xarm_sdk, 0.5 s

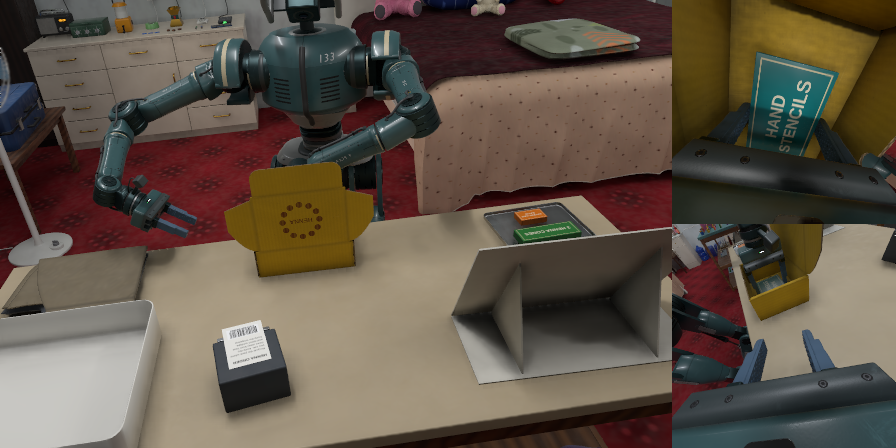R 444 -270 898, 2 88 -47, 100 -2 -1, 50. L 422 23 815, 0 0 -100, -97 -23 0, 88. Base. Camera 1601 301 1593, -85 -15 -51, -12 99 -8
right.set_servo_cartesian([444.4, -269.6, 897.9, -179.1, -62.2, 87.9])
right.set_gripper_position(389)
left.set_servo_cartesian([421.8, 23.2, 815.4, -179.8, -0.1, -76.9])
left.set_gripper_position(683)
base.move(0.0, 0.0, 0.0)

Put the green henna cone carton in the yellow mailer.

left.set_servo_cartesian([421.7, 23.3, 815.4, -179.7, -0.2, -76.9])
left.set_gripper_position(799)
base.move(0.0, -0.2, 0.0)
